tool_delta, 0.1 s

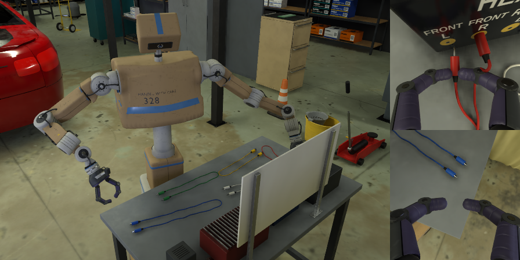R -351 953 1134, 53 79 -31, -51 0 -86, 22, tips 0 -19 130, 0 19 131. L 561 1035 1479, 26 85 -46, -88 1 -48, 7, tips 0 12 130, 0 -11 131. Base. Camera 1054, 0 48 88, 100 1 0

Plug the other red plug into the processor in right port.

R500500500t500500500i500500499 L515504481500502499493t500484489i500526480 B500500500
